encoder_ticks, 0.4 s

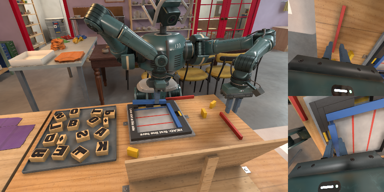R joints 135 20 -126 129 -61 59 -6, 303 -89 61, 0 -8 -100, 100 2 -1, 17. L joints 114 45 -112 102 -75 82 -130, 459 210 75, 0 0 -100, -5 -100 0, 22. Torso joints 318. Base. Camera 978 -230 482, -86 10 -50, 13 99 -2
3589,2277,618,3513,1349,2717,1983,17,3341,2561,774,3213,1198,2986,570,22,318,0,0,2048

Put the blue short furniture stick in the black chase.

3562,2266,597,3517,1304,2673,2008,9,3342,2561,774,3213,1198,2986,570,22,318,0,0,2048
